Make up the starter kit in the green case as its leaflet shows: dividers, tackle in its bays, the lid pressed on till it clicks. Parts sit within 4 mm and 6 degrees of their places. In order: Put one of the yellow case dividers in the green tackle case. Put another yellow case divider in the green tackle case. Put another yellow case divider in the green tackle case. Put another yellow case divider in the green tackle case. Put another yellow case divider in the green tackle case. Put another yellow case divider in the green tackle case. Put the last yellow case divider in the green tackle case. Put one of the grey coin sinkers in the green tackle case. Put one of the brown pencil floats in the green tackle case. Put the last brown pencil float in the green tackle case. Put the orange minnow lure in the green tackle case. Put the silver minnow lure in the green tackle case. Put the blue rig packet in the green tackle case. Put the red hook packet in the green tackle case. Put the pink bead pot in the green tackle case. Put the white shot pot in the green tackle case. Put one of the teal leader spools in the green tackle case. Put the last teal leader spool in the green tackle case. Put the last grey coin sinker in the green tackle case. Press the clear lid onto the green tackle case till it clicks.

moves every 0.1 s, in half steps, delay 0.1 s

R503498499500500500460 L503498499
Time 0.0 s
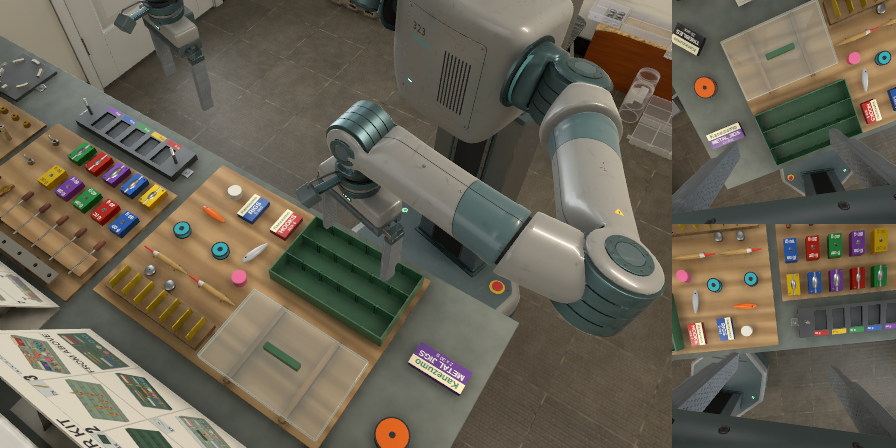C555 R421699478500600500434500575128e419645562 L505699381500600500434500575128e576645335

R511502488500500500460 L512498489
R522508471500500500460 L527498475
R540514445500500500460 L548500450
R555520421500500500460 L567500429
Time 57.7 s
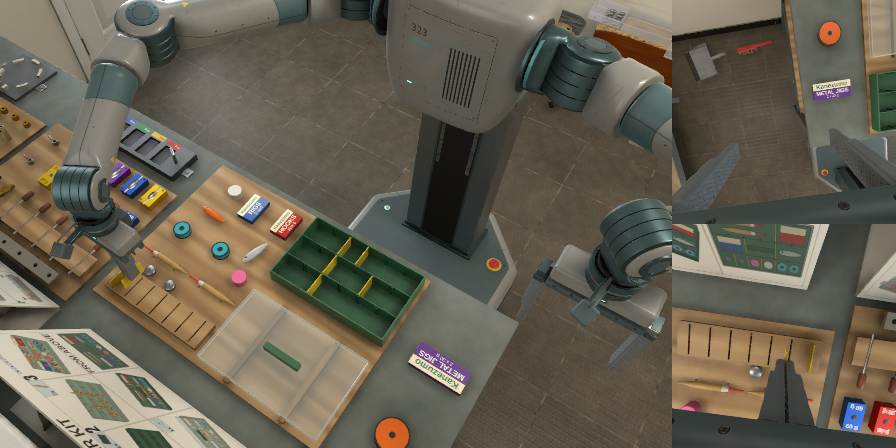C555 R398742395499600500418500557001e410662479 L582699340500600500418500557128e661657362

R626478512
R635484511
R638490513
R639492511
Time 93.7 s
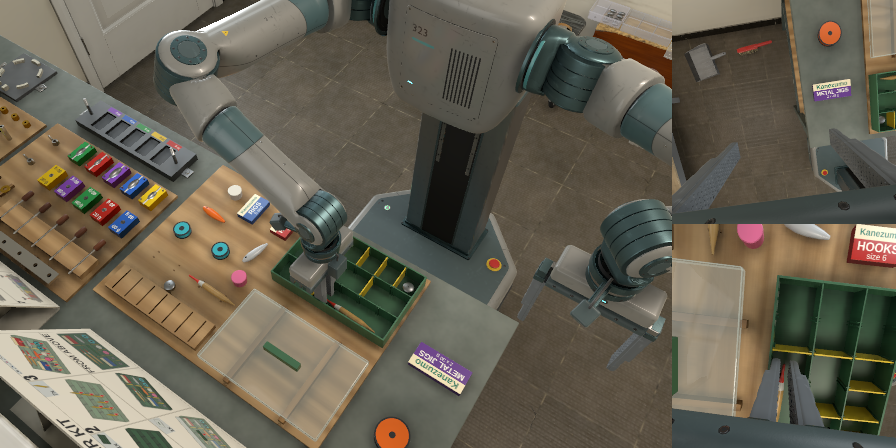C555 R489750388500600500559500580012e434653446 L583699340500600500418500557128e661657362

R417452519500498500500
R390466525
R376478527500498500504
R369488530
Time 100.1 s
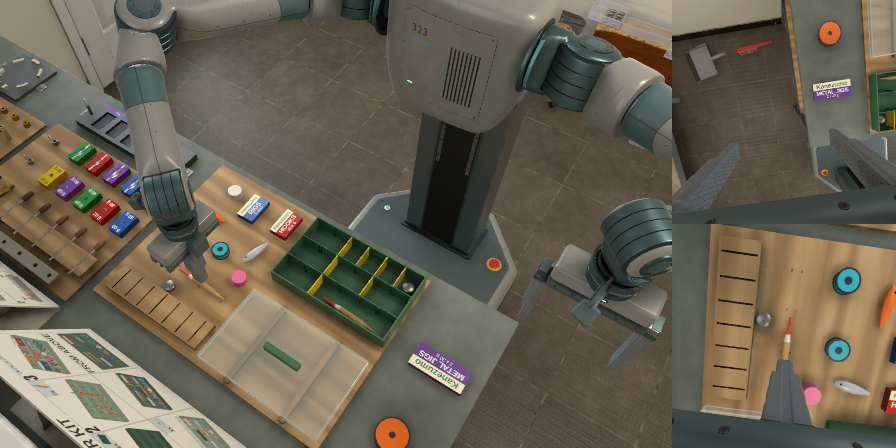C555 R428748396500600500558500582000e412656476 L583699340500600500418500557128e661657362

R499496502
hold
hold
R477500520500500500516
R451504537
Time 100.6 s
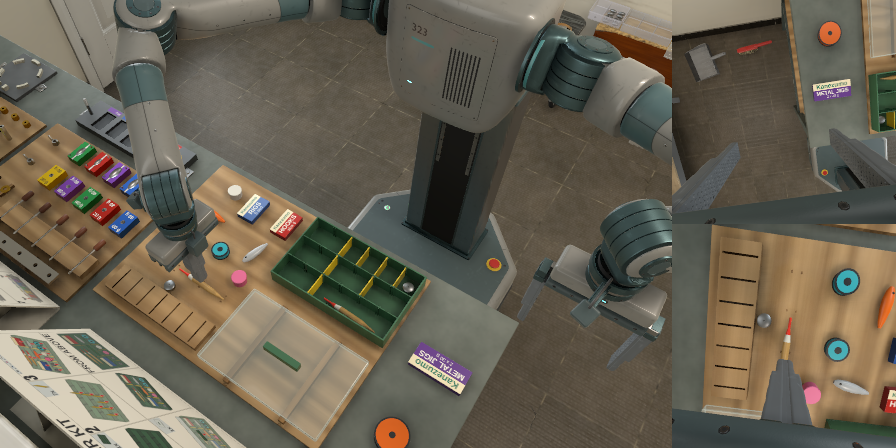C555 R427748396500600500558500582000e411656477 L583699340500600500418500557128e661657362

R433518549
R435530550
R454526537
hold
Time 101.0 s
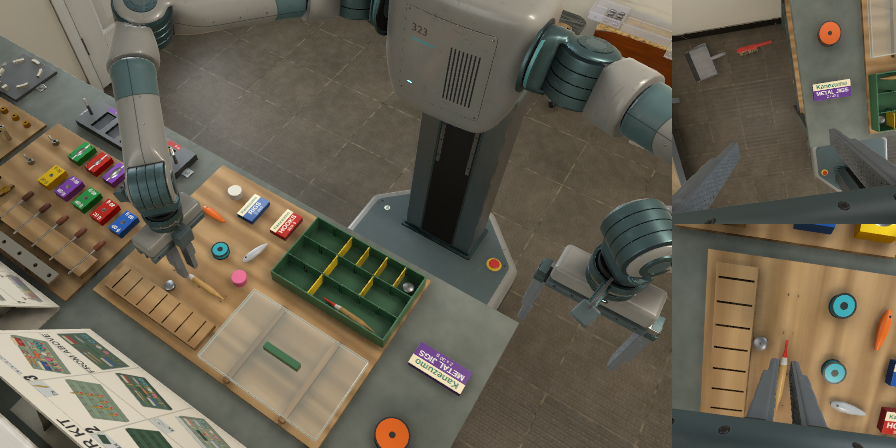C555 R418751403500600500558500582016e408659484 L582699341500600500418500557128e661657362

R493504507
hold
hold
hold
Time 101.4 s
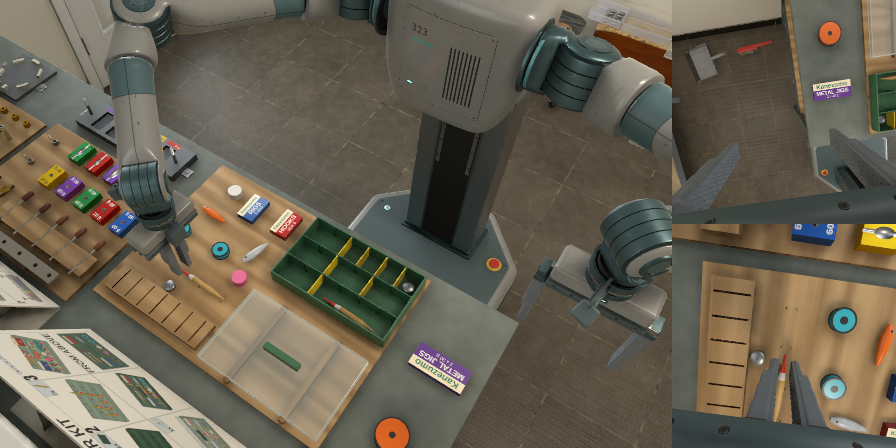C555 R416752404500600500558500582016e407659485 L583699340500600500418500557128e661657362

R501480503
R504464501
R524460485
R546468471500500500484
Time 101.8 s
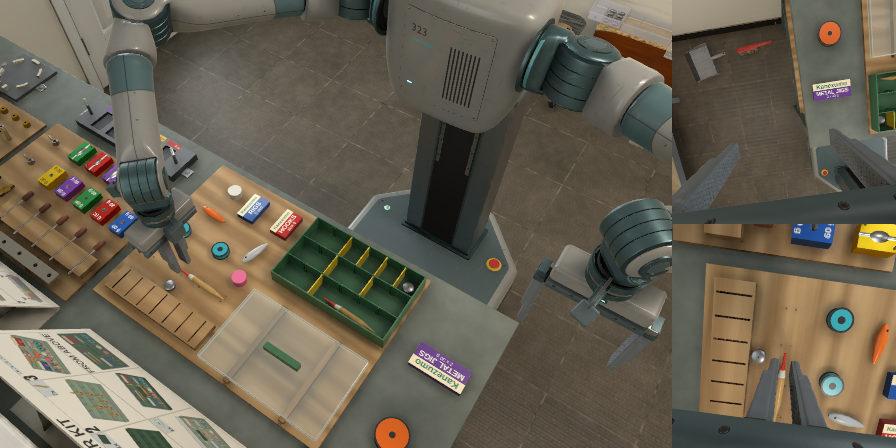C555 R418748403500600500558500582013e408657485 L582699341500600500418500557128e661657362

R554486462
R549502466e521500451
R532508478e515500467
hold
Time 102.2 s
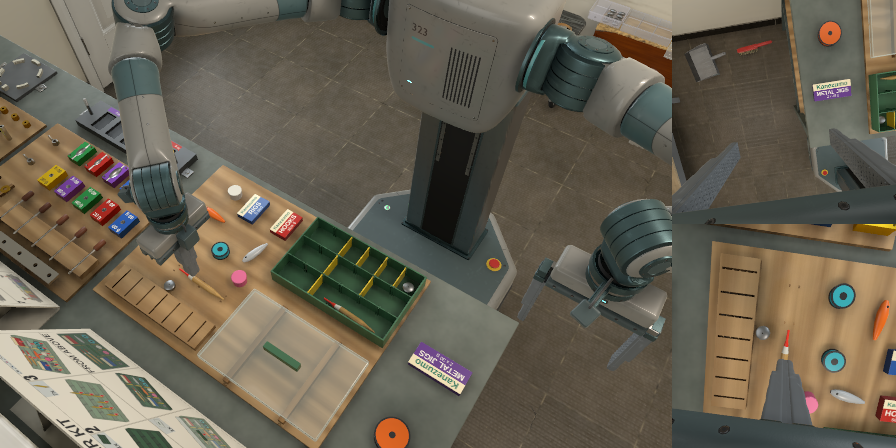C555 R425748398500600501558500582000e411656478 L583699340500600500418500557128e661657362

hold
hold
hold
hold
R501512503
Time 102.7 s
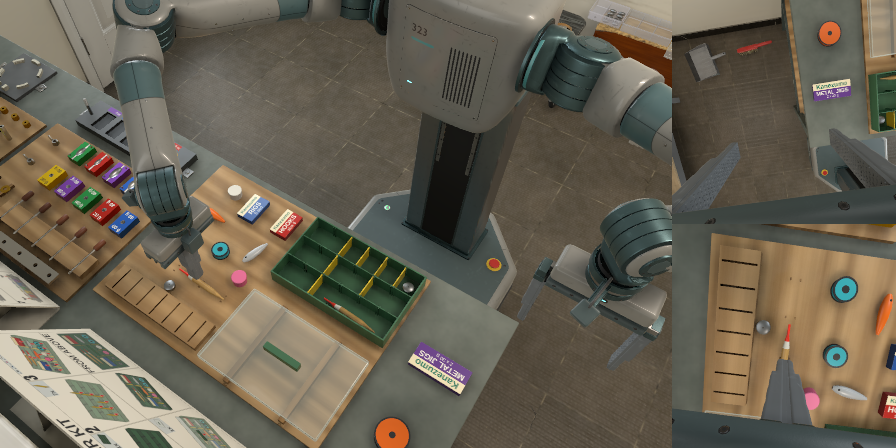C555 R425748397500600500558500582000e411656478 L582699340500600500418500557128e661657362

R501526503
R501538503
R501540503
R501532503
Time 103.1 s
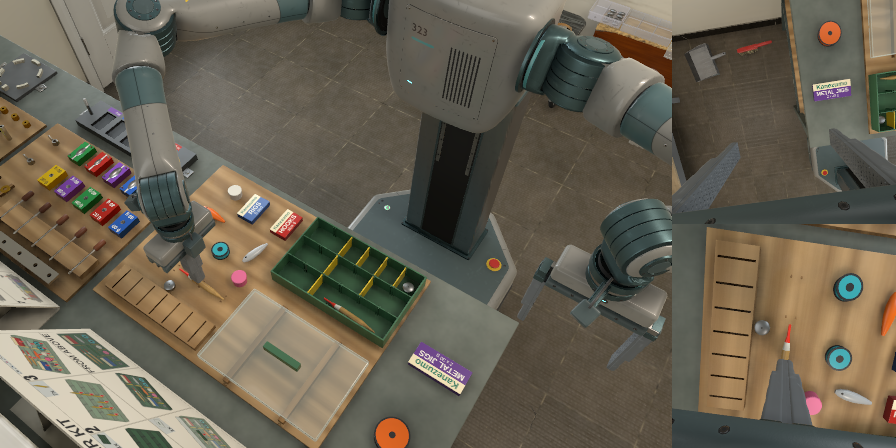C555 R425753397500600501558500582000e411659477 L583699340500600500418500557128e661657362

R499522502
hold
R501506503
R503500502
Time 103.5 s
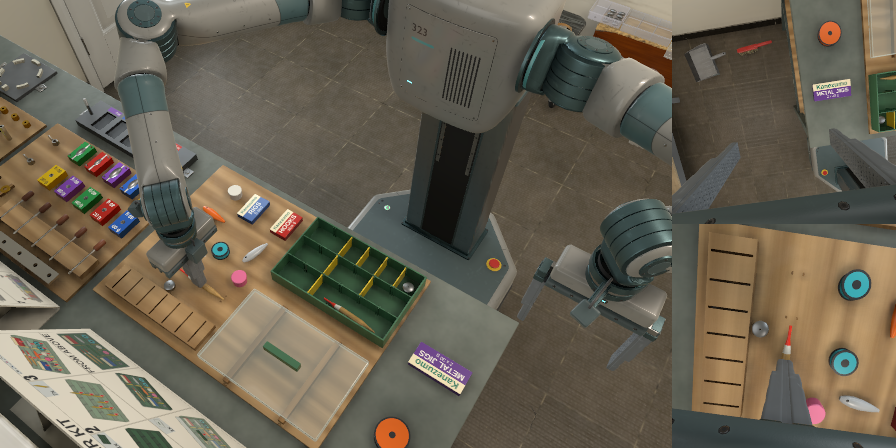C555 R425756397500600501558500582000e411661476 L583699340500600500418500557128e661657362

R507500500
R508500498
R509500497
R509500497
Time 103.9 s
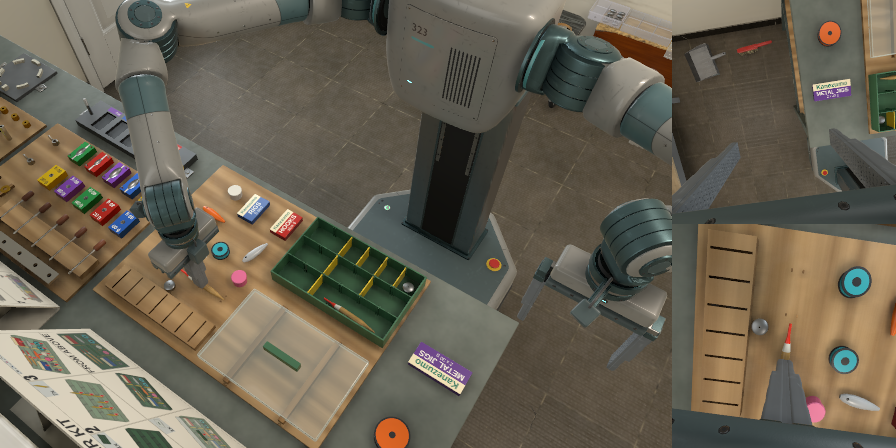C555 R426756397500600500558500582000e411661476 L583699340500600500418500557128e661657362

R509500497
hold
R504496501
R502484501
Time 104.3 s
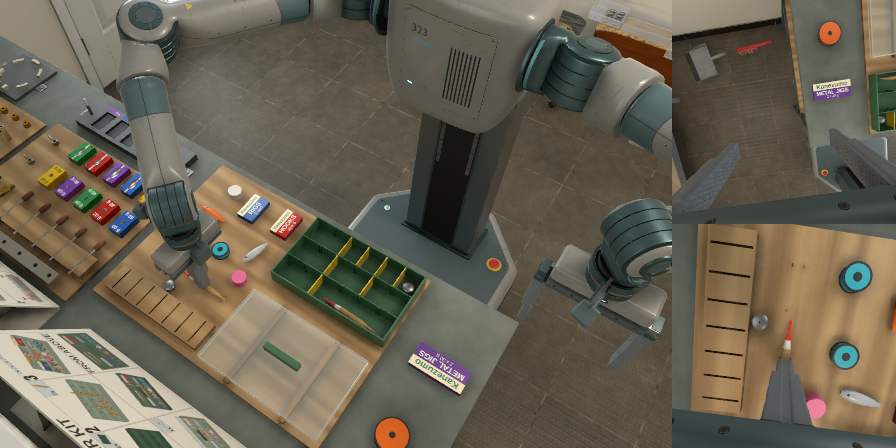C555 R428756396500600501558500582000e412661475 L583699340500600500418500557128e661657362

R501468503
R501454503
R501452503
R501464503
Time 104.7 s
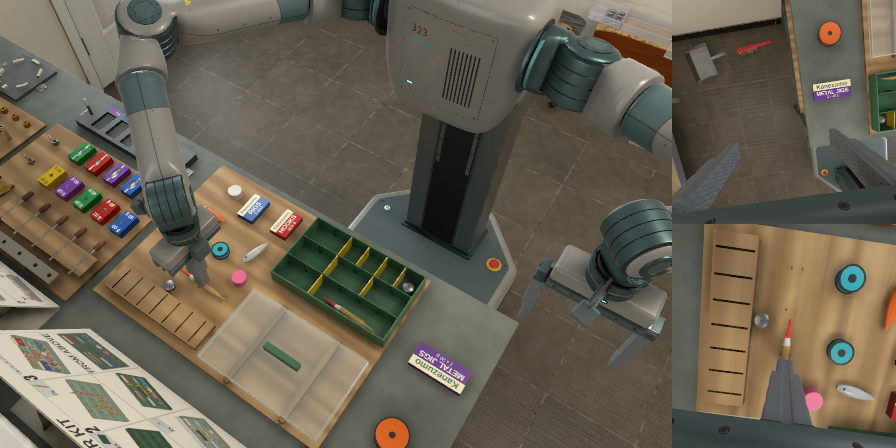C555 R428750396500600500558500582000e412658476 L583699340500600500418500557128e661657362

hold
R499492502
hold
hold
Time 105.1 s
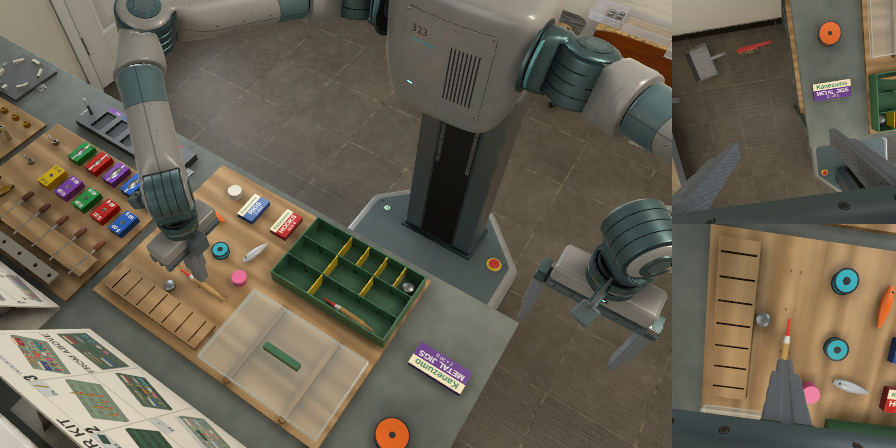C555 R428748396500600500558500582000e412657476 L582699340500600500418500557128e661657362

hold
R476500522500500500516
R449506540
R432518551e477510552
R435528550e481512543
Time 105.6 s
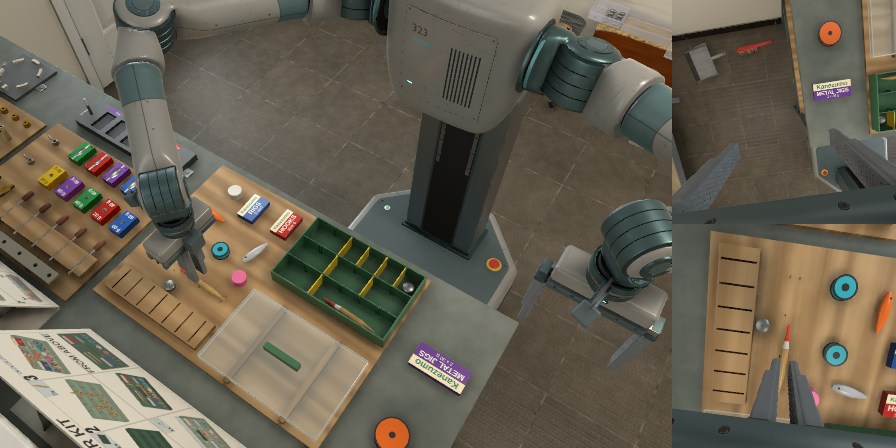C555 R423748399500600501558500582016e409657481 L583699340500600500418500557128e661657362

R455524535e488510528
R477514520e494512513
Re498510503
R498500503
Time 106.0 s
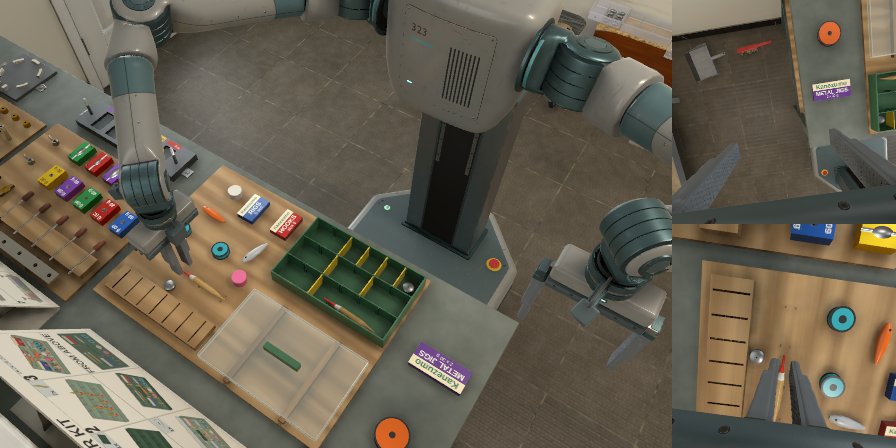C555 R416752405500600500558500582016e407659485 L582699340500600500418500557128e661657362

hold
hold
R501482503
R506466499
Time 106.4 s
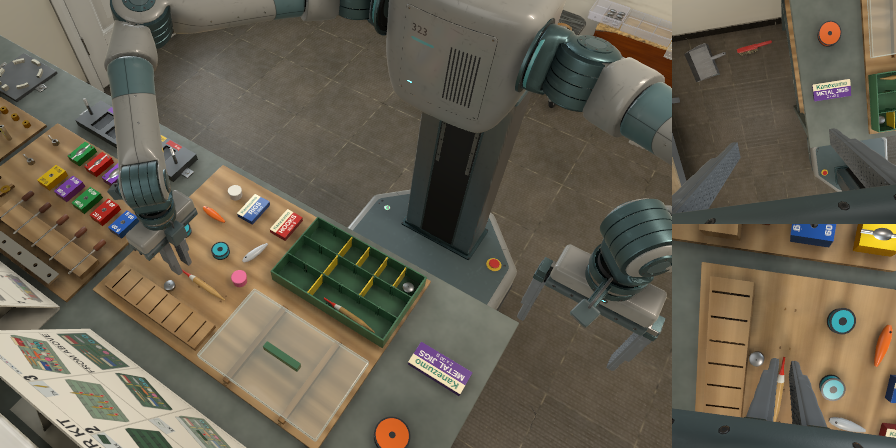C555 R416752405500600501558500582016e407659485 L582699340500600500418500557128e661657362

R524460482
R544468467500500500484
R551486460
R547500462e522500450
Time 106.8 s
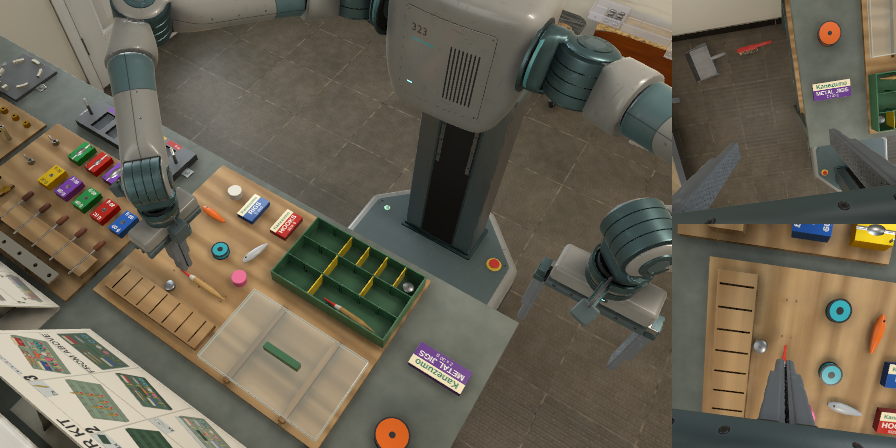C555 R421747400500600501558500582000e409656481 L583699341500600500418500557128e661657362

R531506475e515502467
Re509502479
hold
hold
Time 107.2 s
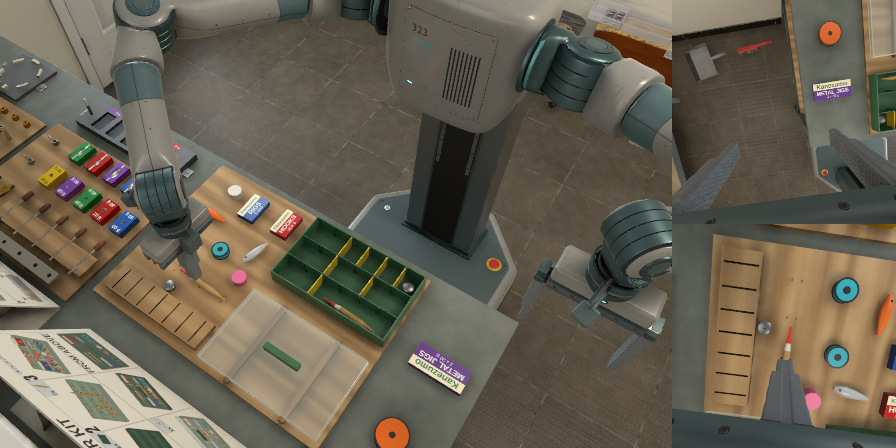C555 R425748397500600501558500582000e411656477 L582699340500600500418500557128e661657362

R501500503
hold
hold
R501512503
R501526503
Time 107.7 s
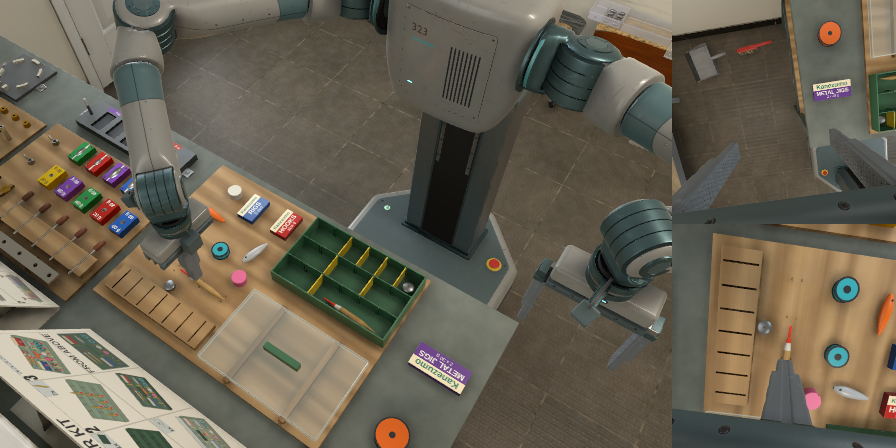C555 R425748397500600501558500582000e411657477 L583699340500600500418500557128e661657362

R501536503
R499538502
R499532502
R499524502
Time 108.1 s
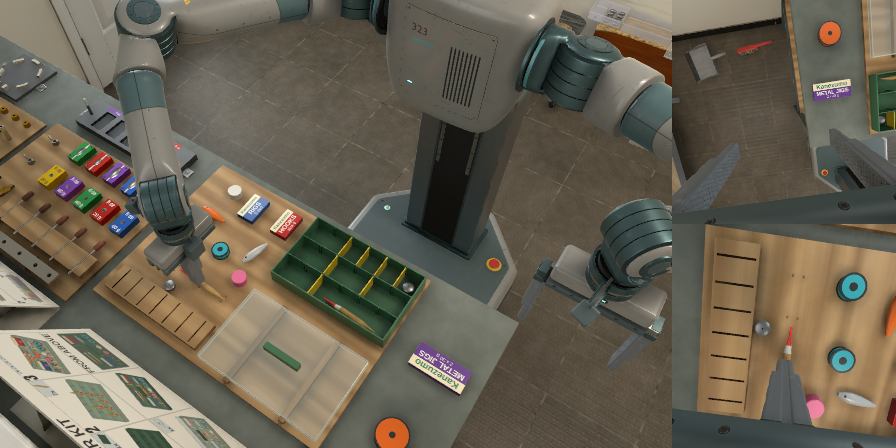C555 R425755397500600501558499582000e411660476 L582699340500600500418500557128e661657362

hold
R501504503
R503500502
R508500503
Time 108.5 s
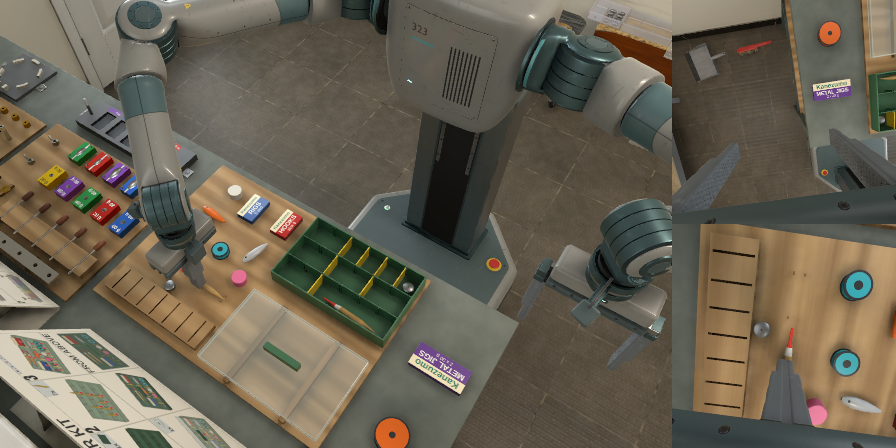C555 R425756397500600501558500582000e411661476 L583699340500600500418500557128e661657362

R511500502
R512500501
R512500501
R512500501
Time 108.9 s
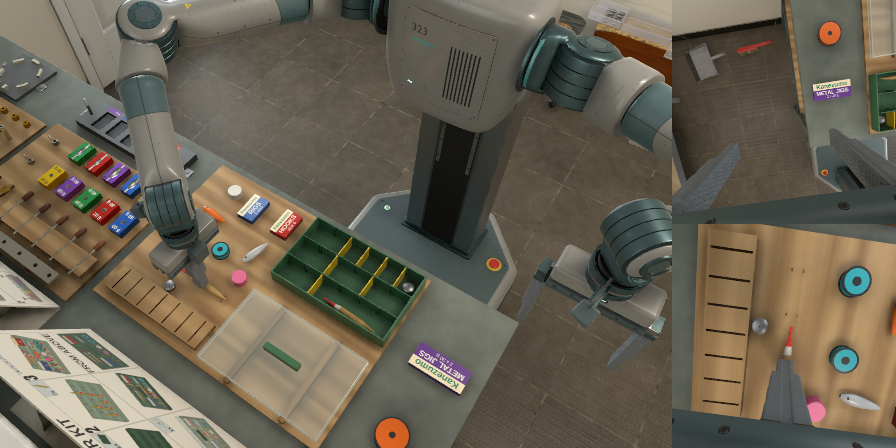C555 R427756397500600501558500582000e411661476 L583699340500600500418500557128e661657362

R513500502
R513500502
R513500502
R513500502
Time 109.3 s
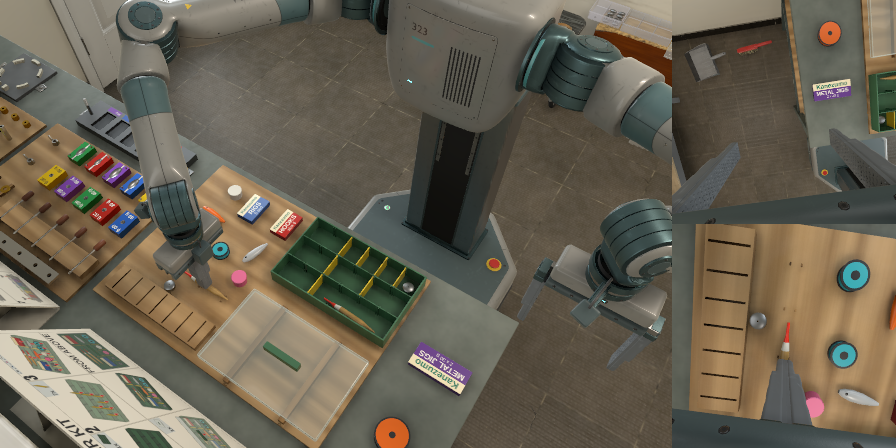C555 R429756396500600501558500581000e412661475 L583699340500600500418500557128e661657362

R513500502
R512500501
R509500501498500499500
R506496502
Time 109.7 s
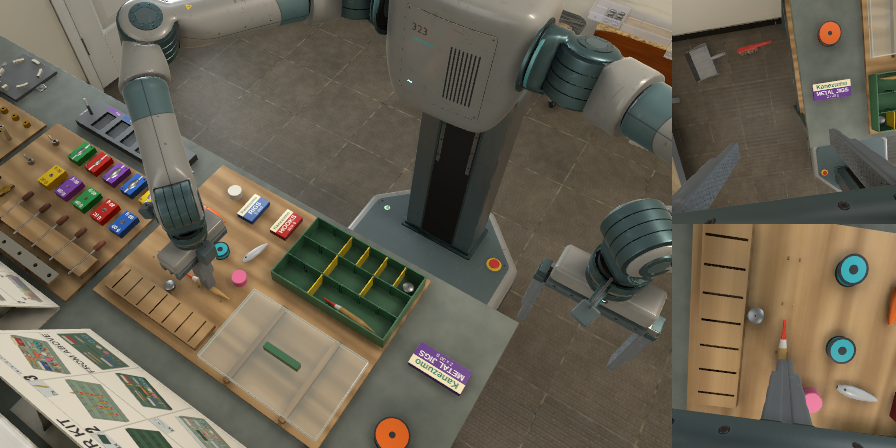C555 R430756396499600500558500582000e412661475 L582699340500600500418500557128e661657362

R503484502
R502468501e503480499
R499454502
R501452503
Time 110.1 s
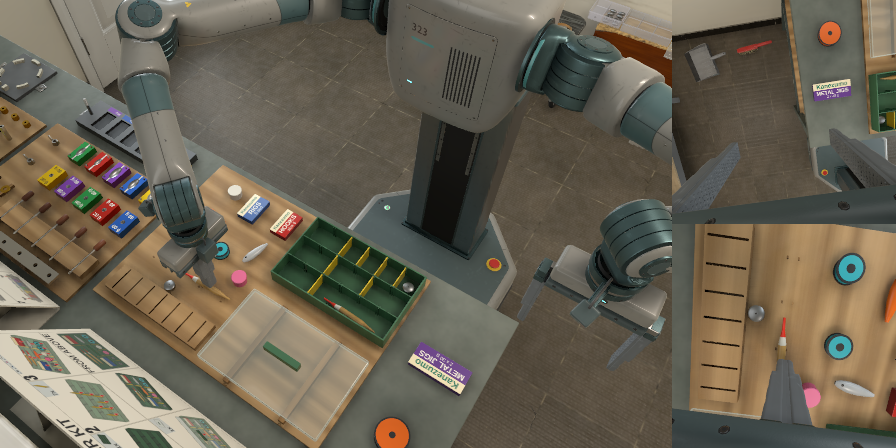C555 R431751396500600500558500582000e412658475 L583699340500600500418500557128e661657362

R501464503
R499480504
hold
R499496502
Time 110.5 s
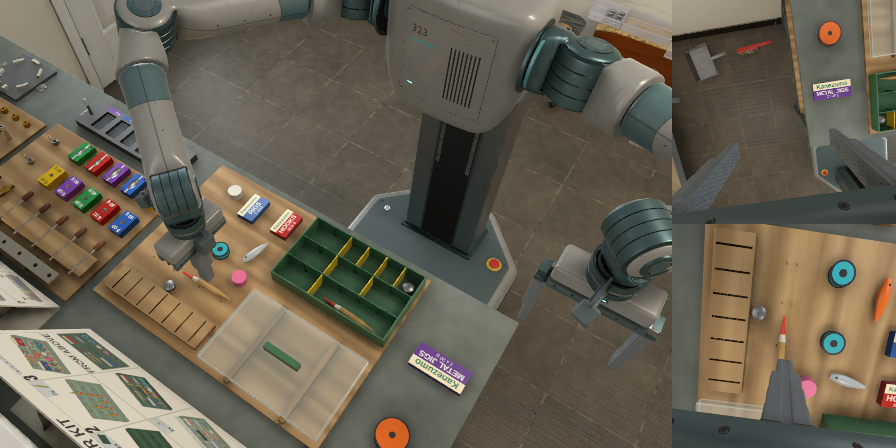C555 R431748396500600500558500582000e412656476 L583699340500600500418500557128e661657362

hold
hold
R476500522500500500516
R452506540
R437518551
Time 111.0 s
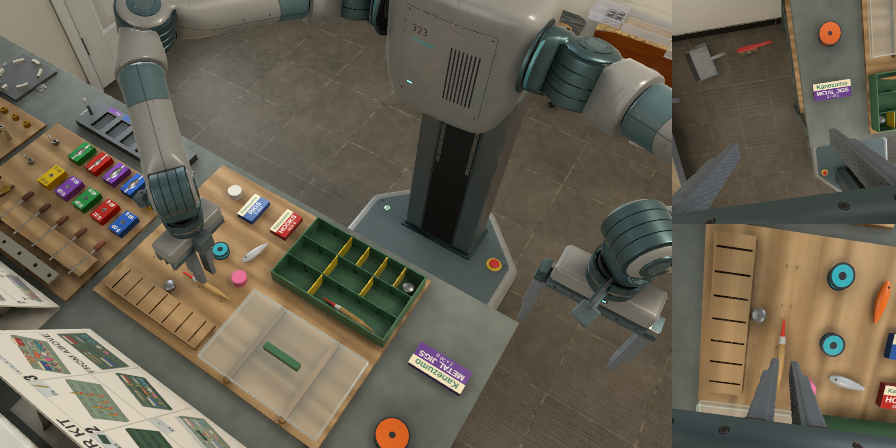C555 R426748400500600500558500582016e410656479 L583699340500600500418500557128e661657362

R438528550
R457526536
hold
hold
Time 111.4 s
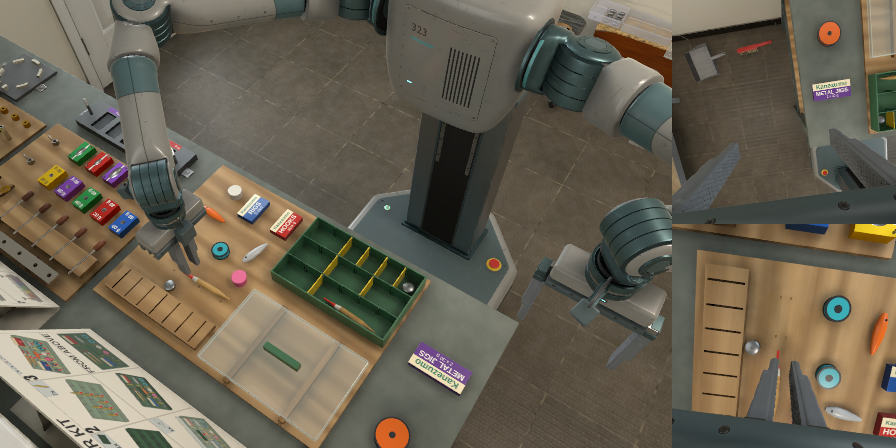C555 R420752405500600500558500582016e407659485 L582699341500600500418500557128e661657362

hold
hold
hold
R484510499500492500500
R472522495500486500500
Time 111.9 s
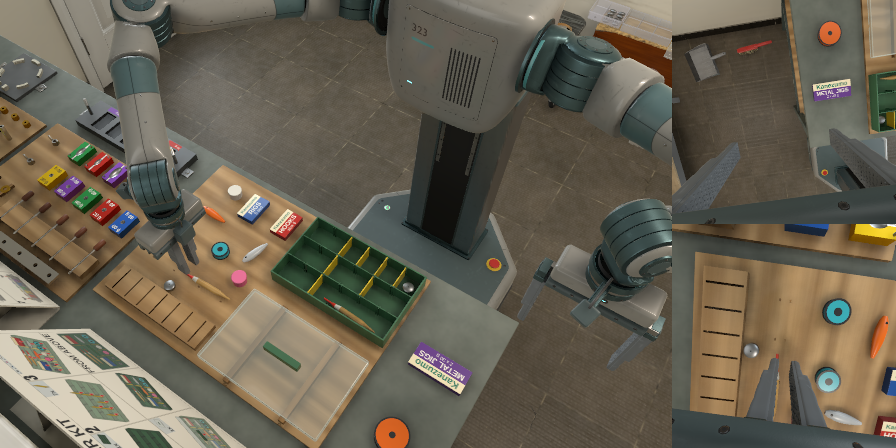C555 R419753405500600500557500582016e407659485 L582699341500600500418500557128e661657362

R473528497
R484524499
R494518501
R499514502
